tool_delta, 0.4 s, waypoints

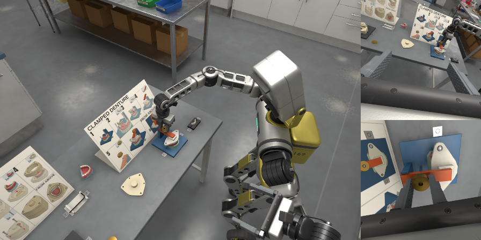R -94 977 755, 0 100 0, 88 0 -48, 31. L 192 699 252, -74 37 56, 57 -10 82, 110. Base. Camera 1087, -1 77 64, 100 1 0

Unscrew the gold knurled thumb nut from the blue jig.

R500500501500500412470 B500500500
